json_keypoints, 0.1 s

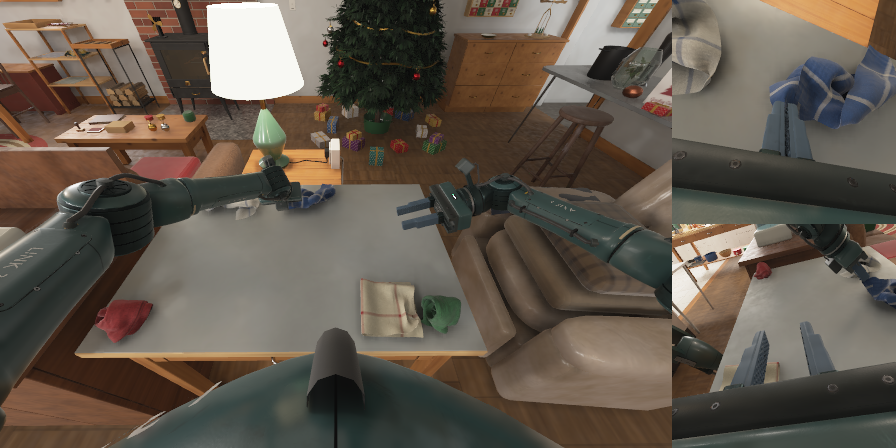R 511 -154 941, -8 96 -27, 100 8 -1, 36. L 709 160 824, 62 9 -78, 16 -99 1, 2. Base. Head 0 45. Camera 110 0 1320, 71 0 -71, 0 -100 0
{"right": {"points": [520.1, -269.1, 973.3, 482.7, -156.3, 940.8, 538.3, -151.8, 940.4]}, "left": {"points": [634.1, 149.1, 917.8, 710.4, 149.1, 824.6, 707.0, 170.8, 824.4]}, "base": [0.0, 0.0, 0.000], "head": [-0.001, 0.786]}

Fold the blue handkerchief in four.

{"right": {"points": [520.1, -269.2, 973.1, 482.8, -156.4, 940.6, 538.3, -151.9, 940.3]}, "left": {"points": [622.6, 148.7, 942.7, 695.7, 146.8, 846.9, 692.3, 169.5, 846.6]}, "base": [0.0, 0.1, 0.000]}
